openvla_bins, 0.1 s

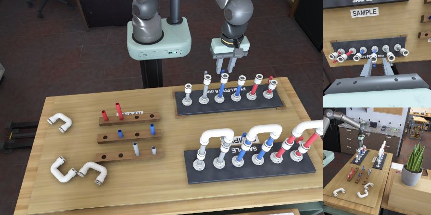R 221 -136 839, 3 60 80, -100 9 -3, 30. Base. Camera 803, -4 -60 -80

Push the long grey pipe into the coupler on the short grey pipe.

115 137 123 128 128 128 70 128 128 128
